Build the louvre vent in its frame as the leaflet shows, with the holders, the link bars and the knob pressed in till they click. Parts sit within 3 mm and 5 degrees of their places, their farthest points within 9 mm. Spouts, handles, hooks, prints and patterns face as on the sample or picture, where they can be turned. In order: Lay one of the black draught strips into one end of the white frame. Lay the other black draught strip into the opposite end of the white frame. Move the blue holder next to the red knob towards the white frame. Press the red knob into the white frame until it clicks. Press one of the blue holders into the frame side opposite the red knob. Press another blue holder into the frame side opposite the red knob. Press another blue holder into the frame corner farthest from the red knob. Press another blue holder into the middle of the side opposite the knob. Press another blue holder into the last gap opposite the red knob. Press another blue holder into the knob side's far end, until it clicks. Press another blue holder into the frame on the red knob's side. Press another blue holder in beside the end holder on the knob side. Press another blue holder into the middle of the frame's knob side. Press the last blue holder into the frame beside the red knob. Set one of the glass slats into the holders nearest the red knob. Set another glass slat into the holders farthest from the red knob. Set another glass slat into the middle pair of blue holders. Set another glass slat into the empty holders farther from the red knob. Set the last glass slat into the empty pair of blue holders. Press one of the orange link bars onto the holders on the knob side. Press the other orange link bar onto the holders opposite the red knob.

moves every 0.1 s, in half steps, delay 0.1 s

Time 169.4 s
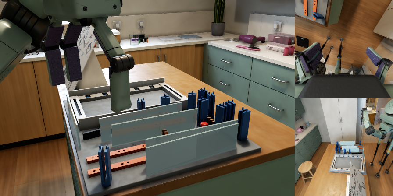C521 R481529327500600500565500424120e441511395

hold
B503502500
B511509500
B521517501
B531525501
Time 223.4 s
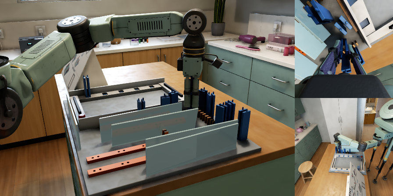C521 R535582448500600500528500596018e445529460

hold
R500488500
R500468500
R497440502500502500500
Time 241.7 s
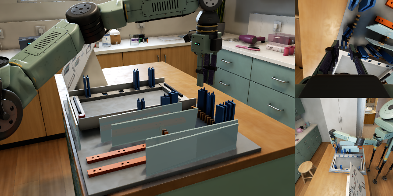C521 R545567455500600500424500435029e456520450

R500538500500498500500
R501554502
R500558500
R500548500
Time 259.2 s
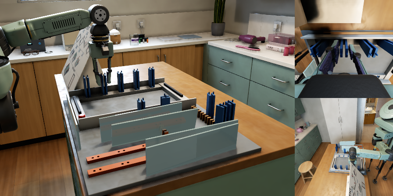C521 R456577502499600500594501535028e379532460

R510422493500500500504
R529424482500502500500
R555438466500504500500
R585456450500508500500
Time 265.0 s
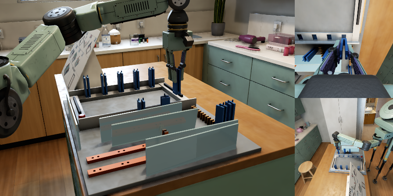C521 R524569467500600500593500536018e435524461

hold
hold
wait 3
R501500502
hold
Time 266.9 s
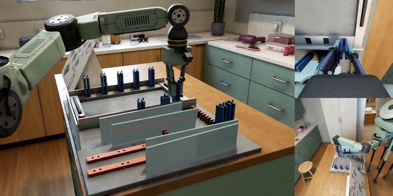C521 R524579467499600500593501536018e435529463

R500522500
R501528502
R501532502
R501536502
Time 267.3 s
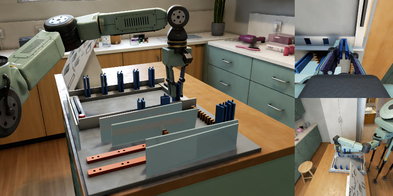C521 R524580467499600500593500536018e435529463

hold
R500526500498502501500
R500520500
R500512500
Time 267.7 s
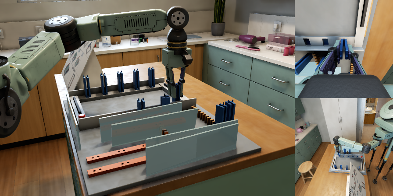C521 R524581467500600500593500536018e435530463

R500506500
R500502500
hold
hold
R500502500498500501510
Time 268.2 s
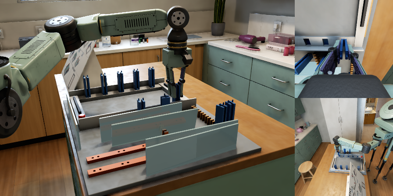C521 R524581467499600500594501535018e435529463

hold
hold
hold
hold
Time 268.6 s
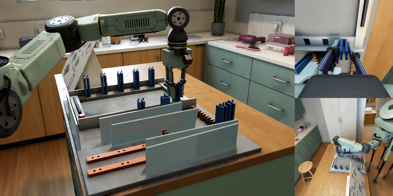C521 R524581467499600499594501535028e435530463

hold
R500490500
R500472500
R500450500
R500432500
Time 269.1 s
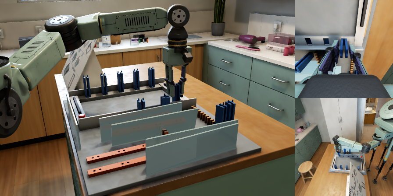C521 R524577467499600499594501535028e435527462

R493422493500500500504
R482424481500502500500
R464436462500504500500
R443452443502506499500
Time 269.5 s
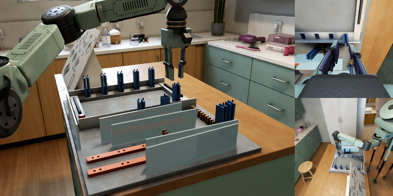C521 R521560464499600499594501534032e432519460

R428472429500506500497
R420490417498506501500
R421506419498506501500
R428518426498506501500
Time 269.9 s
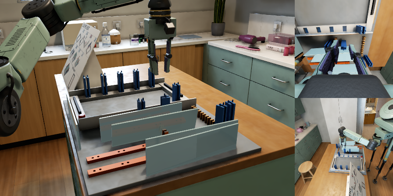C521 R505555448500600500595500530029e416515460

R443532443498504501500e451504503
R462546460498502501500e466508504
R481546479498502501500
R493538493
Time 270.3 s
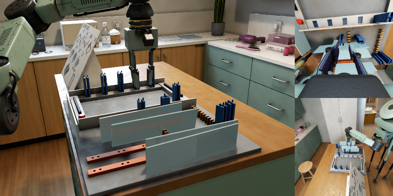C521 R495563437500600501596500527029e409517461

R499524498
hold
R500502500
hold
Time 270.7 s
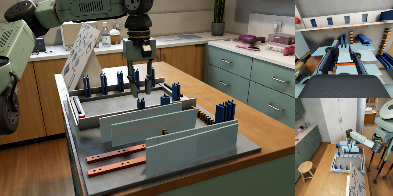C521 R494567436500600500596500527029e408518462

hold
R498518501
R497540500
R498556501
R500558500
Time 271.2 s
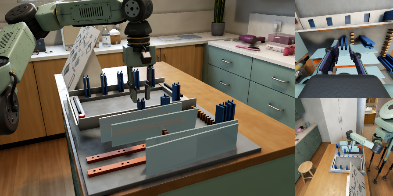C521 R494573436500600500596500527029e408520463

R500548500
R500530500
R499516498
hold
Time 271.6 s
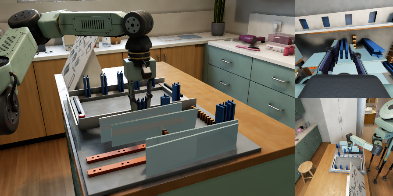C521 R494582436500600500596500527029e408525464

hold
R500498500500500500471
hold
hold
hold
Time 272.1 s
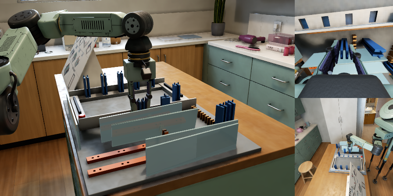C521 R494582436500600500596500527023e408525464

hold
hold
hold
hold
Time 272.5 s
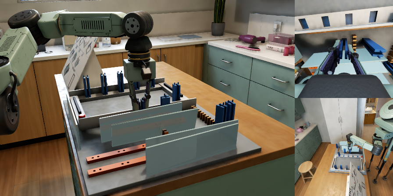C521 R494582436500600500596500527018e408525464

R500498500
R501482502
R500462503
R492438506
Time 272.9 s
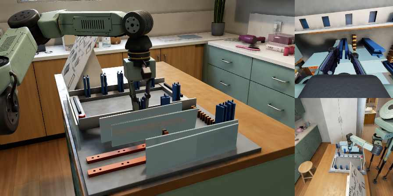C521 R494579437500600500596500527018e408523464

R484426511500498500500
R471434521500494500500
R456452531500492500500
R443476540500492500500
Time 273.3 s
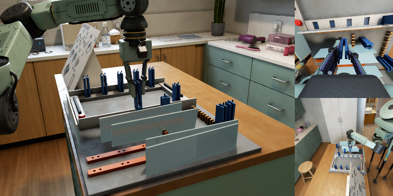C521 R489565440500600500596500530018e401519461

R439498543500490503500
R451518534500492503500
R467530523
R485532510500498500500
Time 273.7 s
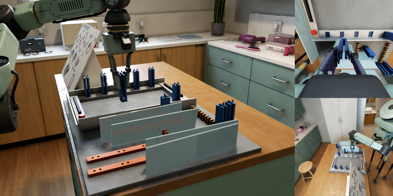C521 R478566448500600499594500535018e389523461

R495526503
R500516500e496500498
hold
hold
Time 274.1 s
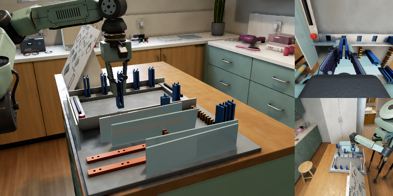C521 R476571449500600500593500536018e388524461

hold
R500510500500500503500
R497520500
R498526501
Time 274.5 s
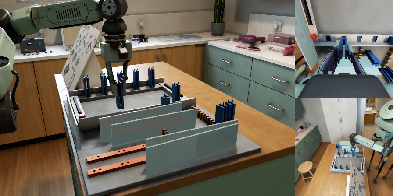C521 R476572449499600499593501536018e388524461

R500526500
R500522500
R500518500
R500516500
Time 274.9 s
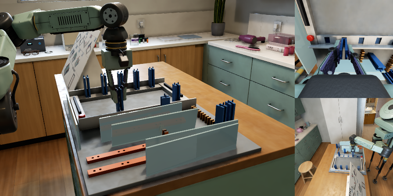C521 R476577449499600499593501536018e388527462

R500514500
R500514500
R500518500
R500522500
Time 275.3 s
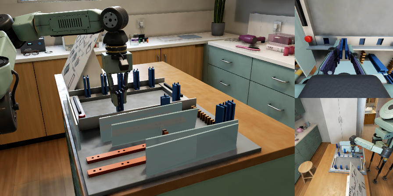C521 R476579449499600500593501536018e388527462

R500526500
R500530500
R498530501
hold
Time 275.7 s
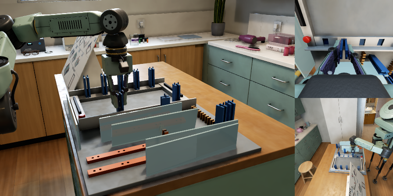C521 R476580449499600500593501536018e388528462

R498528501
R498520501
R498512501
R498506501
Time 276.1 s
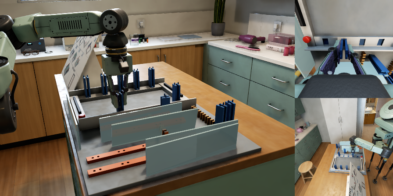C521 R476580449499600500593501536018e388528462

R498502501
hold
hold
R500502500500500503510
hold
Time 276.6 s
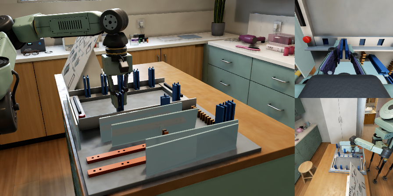C521 R476580449499600500593501536018e388528462

hold
hold
R500488500
R500470500
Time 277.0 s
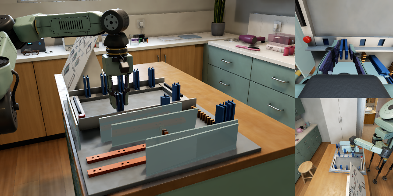C521 R476580449498600499593502536028e388527462

R500446500500502500500
R502424499
R517420493500508500508
R541424486500520500500
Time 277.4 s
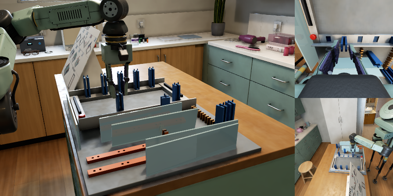C521 R477567449498600500594502534028e391521460

R569444476500534500500
R597462468500548500500
R614480461500556500500
R619492458499558498500e628500498
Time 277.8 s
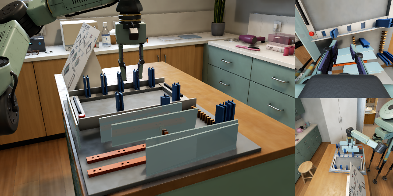C521 R494556443498600500600502506036e413518462

R624498457500562497500e628504488
R624502457500562497500
R624504457500560497500
R624504457500560497500
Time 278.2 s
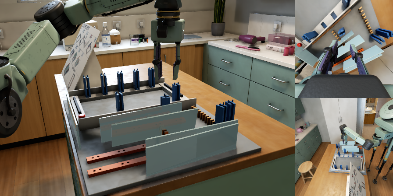C521 R521555434498600500592501461036e442520457

R614510461500558497500
R607520464500554497500
R590532471500544497500
R564544480500530497500
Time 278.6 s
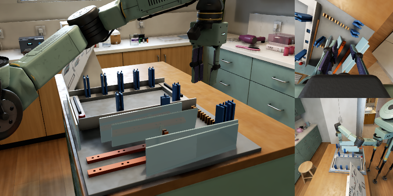C521 R542557426498600500571501430036e460523449

R536548489500518497500
R515542497
R503526500
R500512500
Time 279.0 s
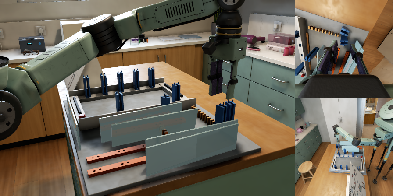C521 R552566423499600500559501420036e468529446

hold
hold
hold
R501518502500500497500
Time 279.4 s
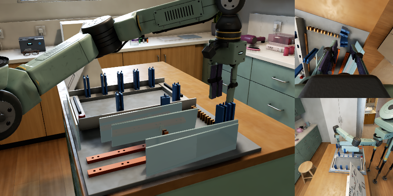C521 R551567423499600500560500420036e468529446

R501538502
R501554502
R500558500
R500548500
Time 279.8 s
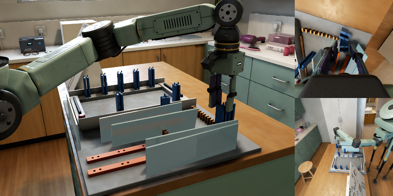C521 R552578423500600500560500420036e467534449

R500530500500500500464
R500514500
R500504500
hold
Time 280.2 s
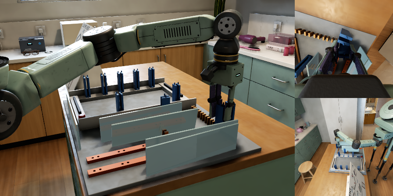C521 R552582423500600500560500420026e466536449

hold
hold
hold
hold
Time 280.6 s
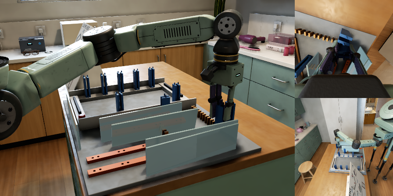C521 R552582423500600500560500420025e466536449

R500496500
R498480501
R498456501
R493430505500502500500
